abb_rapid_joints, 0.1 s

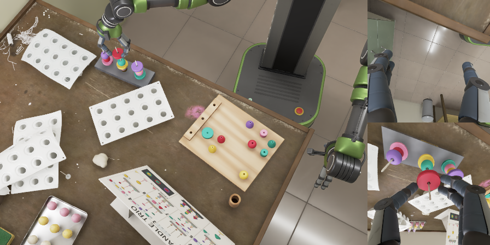R joints 57 16 89 -3 -66 -155, 411 -671 155, 21 10 -97, -23 97 5, 39, tips 0 -29 145, 12 30 147, -12 25 146. L joints -5 46 30 4 -116 6, 627 163 94, 0 0 -100, -100 0 0, 126, tips 0 75 145, 12 -74 147, -12 -74 147. Torso joints 691. Camera 1074 -136 1357, -35 -16 -92, -28 96 -6
T_ROB_R: MoveAbsJ [56.7,16.4,88.9,-2.6,-66.4,-154.8], vmax, fine, tool0;
T_ROB_R: g_MoveTo 38.9;
T_ROB_R: Set_thumb [0.0,-28.9,145.2];
T_ROB_R: Set_index [11.5,29.5,146.7];
T_ROB_R: Set_middle [-11.5,24.6,145.9];
T_ROB_L: MoveAbsJ [-5.3,45.8,30.2,3.8,-115.7,5.9], vmax, fine, tool0;
T_ROB_L: g_MoveTo 126.1;
T_ROB_L: Set_thumb [0.0,75.2,145.4];
T_ROB_L: Set_index [11.5,-74.1,146.5];
T_ROB_L: Set_middle [-11.5,-74.1,146.5];
Set_torso [690.8];

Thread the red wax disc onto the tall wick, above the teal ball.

T_ROB_R: MoveAbsJ [56.6,15.6,83.7,-2.8,-60.3,-154.4], vmax, fine, tool0;
T_ROB_R: g_MoveTo 23.9;
T_ROB_R: Set_thumb [0.0,-26.0,144.7];
T_ROB_R: Set_index [11.5,26.1,146.0];
T_ROB_R: Set_middle [-11.5,24.8,145.6];
